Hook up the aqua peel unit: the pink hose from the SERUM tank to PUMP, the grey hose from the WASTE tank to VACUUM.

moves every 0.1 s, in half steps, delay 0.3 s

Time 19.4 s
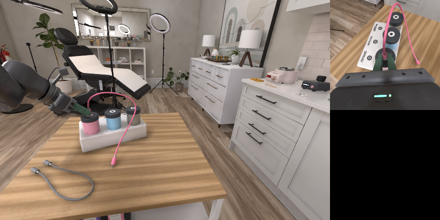C524 R425566387551568552572500431013e409453305

hold
hold
hold
hold
hold
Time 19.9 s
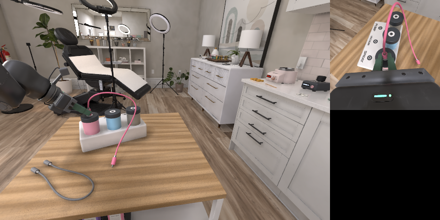C524 R425566387550569552572500431013e410453304

hold
R501500499
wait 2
R495494491494498503500
R490490483487494506500
R487488474481488512500
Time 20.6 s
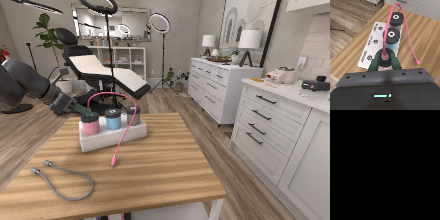C524 R425566387550569553572500431032e410453304

R489488464477486516500
R498494456474484516500
R508502452474482516500
R524510452474482516500
R538516452472480514500
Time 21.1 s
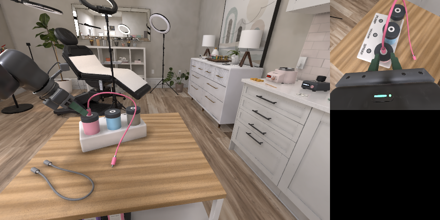C524 R422564381540579546577497437032e411448298

R552526453471480513500
R560532456473480511500
R567540461474478513500
R574548465475476512500
R575558470475476512500
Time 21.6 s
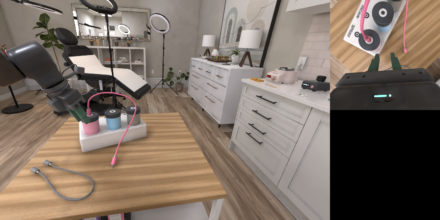C524 R430568369521593529588494453032e418443293

R571562474475476512500
R556558481478476509500
R537550488483478508500
R519536491488484505500
R506522495493490504500
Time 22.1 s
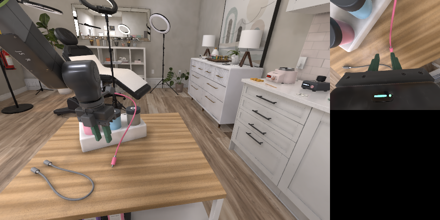C524 R448581361507599511596496473032e430449303

R499508496497494503500
hold
R500498497
hold
R500502500
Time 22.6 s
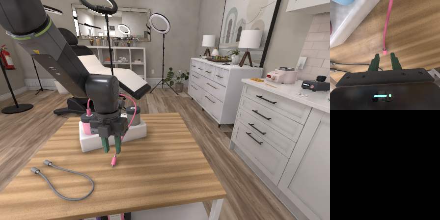C524 R455591359500600499599500488032e436456311

R500514500
R500528500503500500500
R500536497
R500538497
R499532499
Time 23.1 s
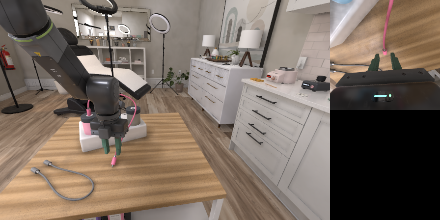C524 R455594359500600499599500489032e436457312

R499522499
R500510497
hold
hold
R500498500501500499468
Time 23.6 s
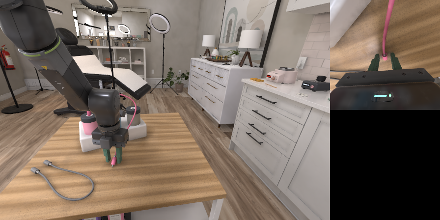C524 R455602359500600500599500489032e436462318

hold
hold
hold
hold
hold
hold
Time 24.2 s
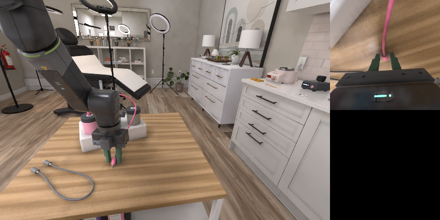C524 R455602359500600501599500489019e436463318

hold
R497478497503504500500
R490452495506506497500
R475430493512512495500
R459418491517518492500
R444416492520520490500
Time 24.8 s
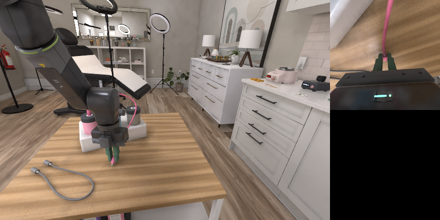C524 R455599359500600502599500487013e436461316

R432422494520522487500
R425430498522524485500
R422436503523526487500
R417440510523526487500
R417442516522526485500
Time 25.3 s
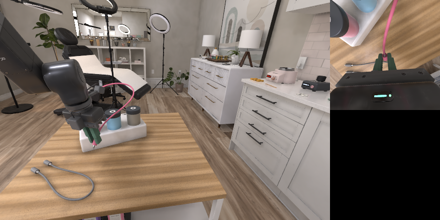C524 R440578357512598518595494469013e425445297

R417446524521526484500
R416450533519526485500
R417456540518526484500
R421458547518526484500
R425462554516526485500
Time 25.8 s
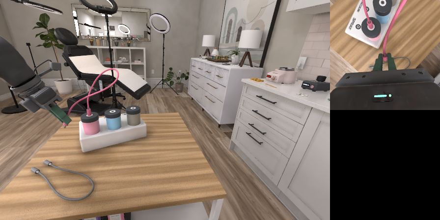C524 R417562362533589532583490445013e412440285

R430466563513526485500
R439472572513526485500
R448476582512526486500
R460480590512524486500
R474486594510524488500
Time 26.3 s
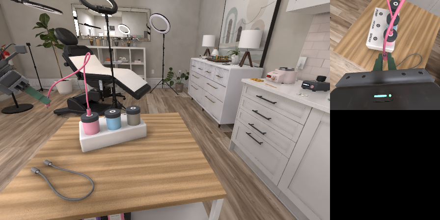C524 R397552375552579534566489426013e396448291

R495494599509524489500
R514500601509522492500
R535508595509520492500
R553514585507518493500
R569522573506518495500
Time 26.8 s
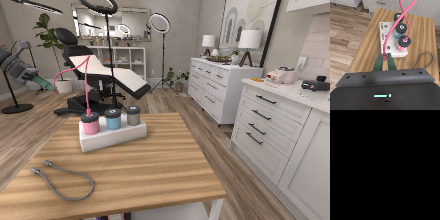C524 R387548400568568526545490411013e384470310

R581524562504516496500
R590528548504514496500
R595532536504512496500
R598534524503512497500
R600534515504510499500
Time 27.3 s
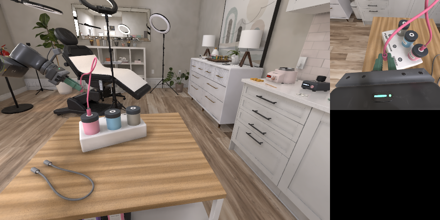C524 R404554425576563515525493404013e387496329

R600536506504510499500
R599538496503512500500
R597542490503512500500
R594542485503512500500
R584542480503512500500
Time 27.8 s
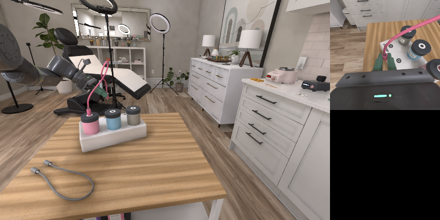C524 R429563430578561509515496401013e400505338

R569542481504512502500
R546536485504512502500
R525528488503510500500
R510514493
hold
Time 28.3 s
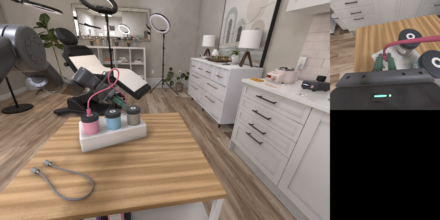C524 R454576427579562501502499400013e412506341

hold
hold
hold
hold
hold
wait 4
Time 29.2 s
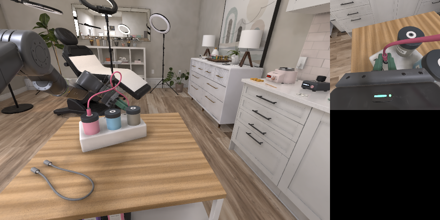C524 R456579426579562499499500400013e414509342

hold
R502504496501500499500
R502510496
R500510497501500499500
R501508499
R501510499
R501510499
R500512497
R501518499500500500500
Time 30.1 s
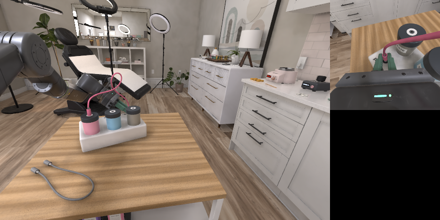C524 R456581426580561499499501400013e413510342

R501520499
R501524499
R501526499
R501524499
hold
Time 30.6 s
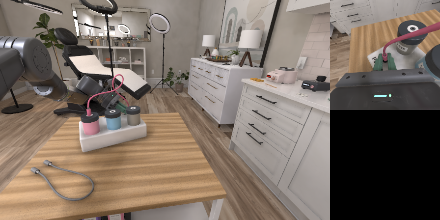C524 R456583426580560499498501400013e413513343

hold
R501514499
R501506499
R501500499
R501496499
hold
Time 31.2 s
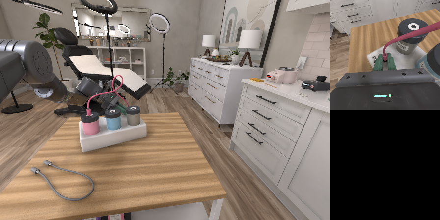C524 R456585426581559499498501400013e413514343

hold
R501496499501500501519
hold
hold
hold
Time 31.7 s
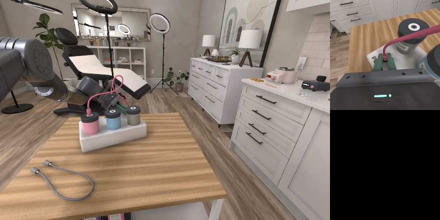C524 R456585426580560499498500400013e413512343

hold
hold
hold
hold
R486494497501500507500
R468488494505502514500
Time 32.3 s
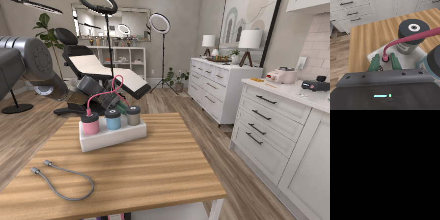C524 R456584426579561499498501400032e413512343

R447482489507506523500
R432484481507506529500
R419488471508506533500
R414492459510508534500
R417496451508508536500
R419500444508508536500
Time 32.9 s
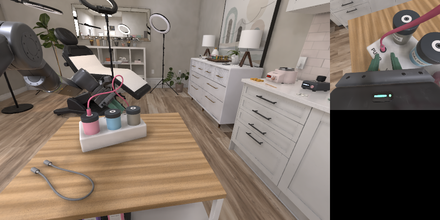C524 R445582424569573500495504400032e410503340

R425502438508508536500
R431502436507506534500
R438504435507506534500
R441506432508508536500
R448506431508508536500
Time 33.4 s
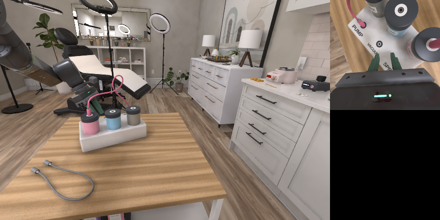C524 R424581412545589502486509401032e405482329

R455506430507506534500
R461506430507506534500
R466508430508506536500
R474510429508506536500
R478510431507506534500
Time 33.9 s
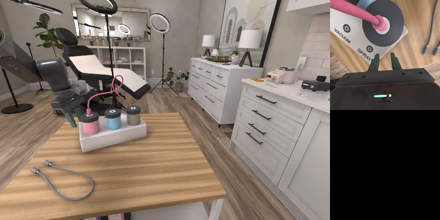C524 R407583391511599508476510403032e406465316

R482512433507506534500
R488514433508506536500
R492514437508504536500
R494514443507504534500
R497514449507504534500
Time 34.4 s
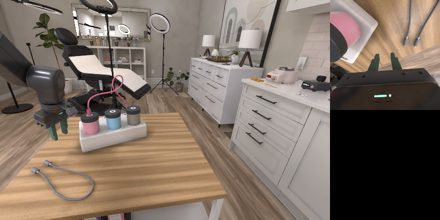C524 R399587372479596516467508406032e411455307

R499514457507504534500
R499512472507504534500
R498508483507502529500
R498506491506502522500
R496502496503502516500
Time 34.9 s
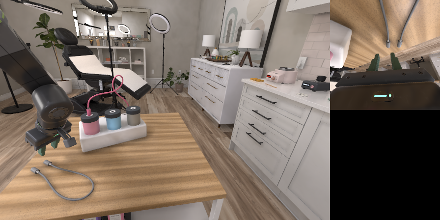C524 R398591357451583525460503408032e423454309

hold
hold
hold
R497514500501498501500
R496528501503498503500
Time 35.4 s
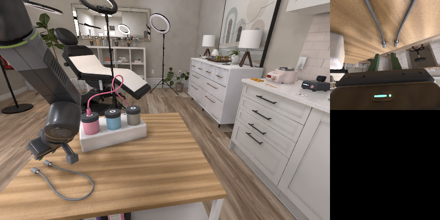C524 R397593355438572529457500410032e430458314

R494536503
R494536503500500503500
R494530503
R497522500
R499512499
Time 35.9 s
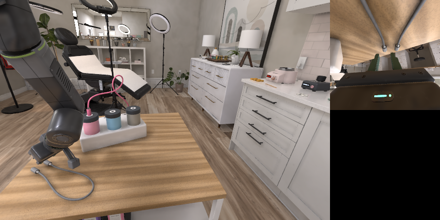C524 R396598356436571529458500409032e431463319

hold
hold
R500498497501500499468
hold
hold
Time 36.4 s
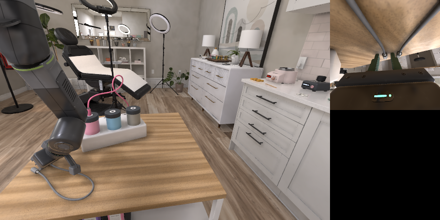C524 R395603356435571529458499409032e431468323

R500498500
hold
hold
hold
hold
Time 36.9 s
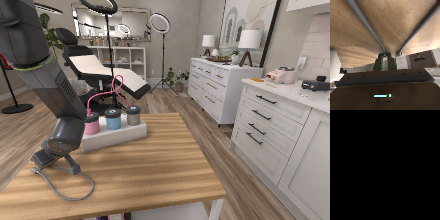C524 R395603356436571529458500409013e431468323

R504482499500496494500
R511466501499494484500
R525458501500492476500
R542456508500488467500
R557456515500486465500
R568460522502488463500
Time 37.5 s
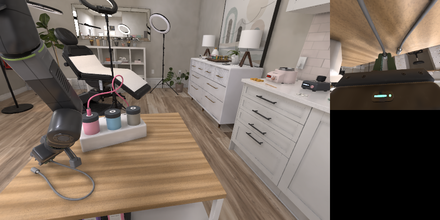C524 R397599357441576527462503408013e429464319

R580464525505488463500
R586464530505488463500
R593464534506486465500
R599464537507486464500
R601466540507486464500
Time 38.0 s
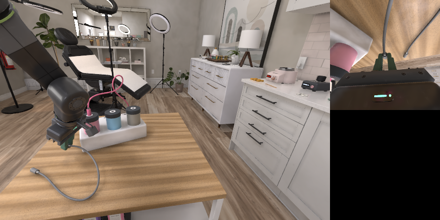C524 R415587362465591523476516404013e426452306

R601464543507486466500
R600462544509484468500
R600460547509484468500
R597460550510484467500
R592460551510482467500
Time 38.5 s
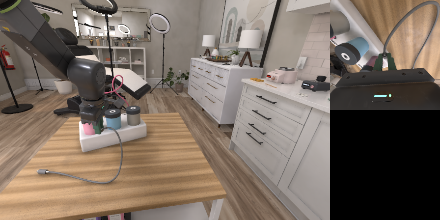C524 R442578374491596527497527404013e430449302

R585458552509480468500
R575458553509478468500
R561462552510478469500
R546466550510478469500
R529470544508476471500
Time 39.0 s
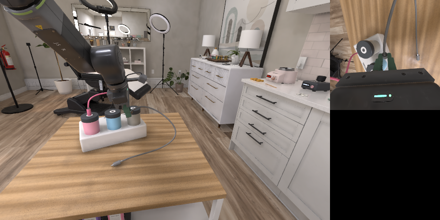C524 R465567387512593535520532407013e436450303

R512474540507474472500
R497480535507474472500
R486486529506474473500
R476492522503474473500
R469498517503474473500
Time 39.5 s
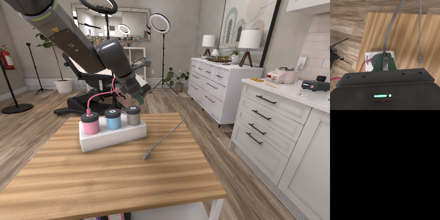C524 R475558402528583547551529419013e438452306

R467504514501472475500
R470510508500472476500
R479512503497474479500
R484510501495478480500
R492508500497484484500
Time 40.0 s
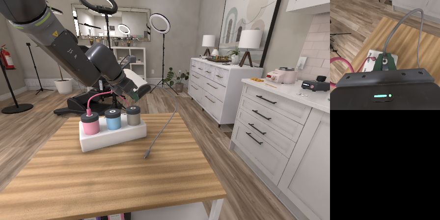C524 R468558408535574557575514436013e436453308

R496504498499488490500
R499502499499494496500
hold
hold
hold
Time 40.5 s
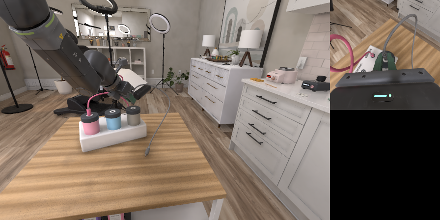C524 R465560408536571561586501448013e438454309

hold
hold
hold
hold
hold
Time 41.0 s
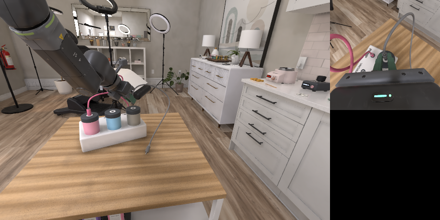C524 R465561408536571561586501449013e437454309

hold
hold
hold
hold
hold
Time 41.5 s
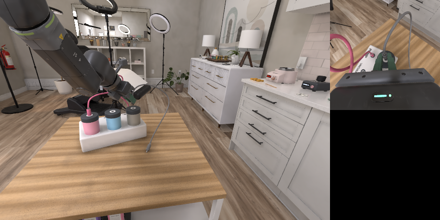C524 R465561408536571561586501449013e437454309

hold
R500504497501500499500
R500508497
R500510497
R500510497
R501510499
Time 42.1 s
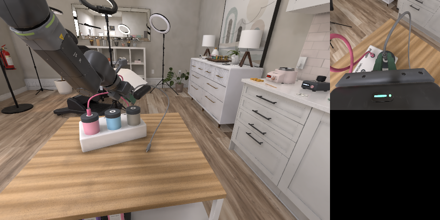C524 R465561408536571561586500449013e438455310

R501508499
R499510499
R500516497
R500520497
R499524499
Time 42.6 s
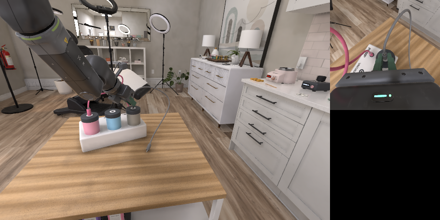C524 R465564408536571561586500449013e439456311

R500526500
R500526500
hold
hold
R501514499
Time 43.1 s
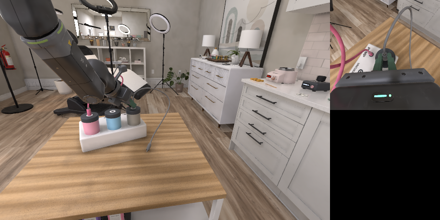C524 R465566408537570562586500449013e440457312

R501506499
R501500499
R499496499
hold
hold
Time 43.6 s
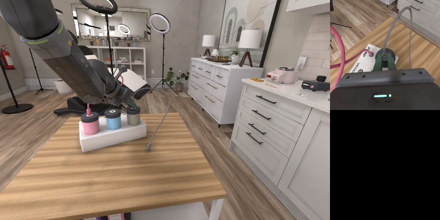C524 R465566408536570562586500449013e440457312

hold
hold
hold
hold
R501496499500500500519
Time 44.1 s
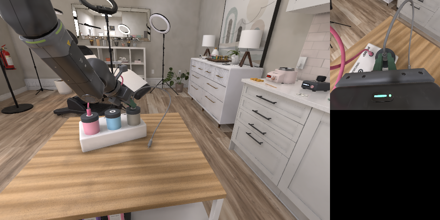C524 R465566408536571561586500449013e439457312

hold
hold
R499496499501500499500
hold
R500500497
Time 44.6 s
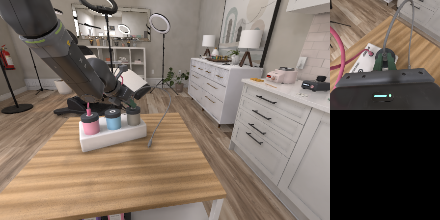C524 R465566408536571561586500449013e439457312

hold
hold
hold
hold
hold
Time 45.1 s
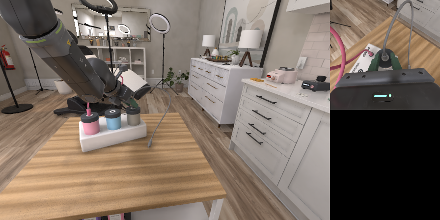C524 R465566408536571561586500449032e439457312

R497498497
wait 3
R494490484493500501500
R487484468486500502500
R485486457479500503500
R488494451474500504500
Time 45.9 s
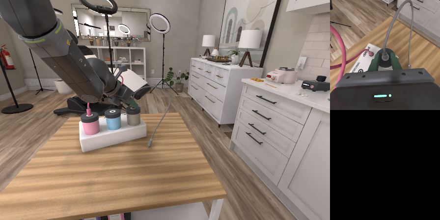C524 R465566408536571560586500449032e439457312

R498506450471496507500
R514518450468492510500
R529528455468488515500
R541536462471484518500
R552542471473484521500
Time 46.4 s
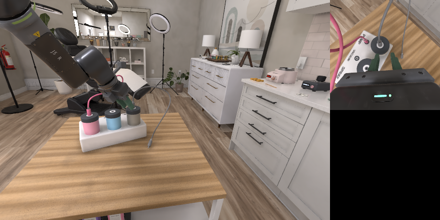C524 R463565396531584544587493452032e432452306

R559544479478484523500
R560548483480482526500
R559554487482482527500
R547554492485484525500
R531552493488486522500
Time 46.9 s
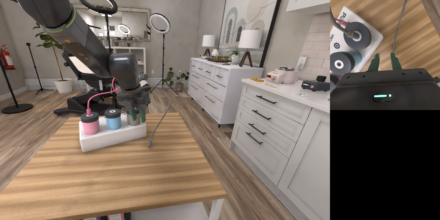C524 R476576388508597524594500467032e442456310

R514544495491490519500
R506532497494494514500
R499518499497496508500
hold
hold
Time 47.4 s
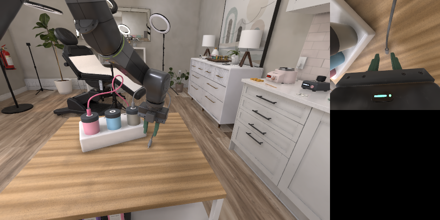C524 R486590387484598512596518478032e457470320

R499500499
R499514499
R499528499499500499500
R499534499
R497534500
R496530498
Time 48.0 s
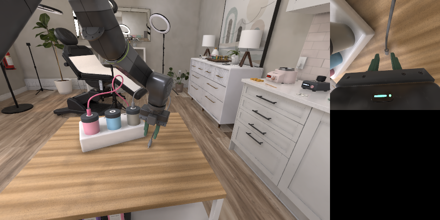C524 R486593387482598511596520479032e459473322

R499522499
R499512499
R499502499500502500500
hold
R499496499500500500468
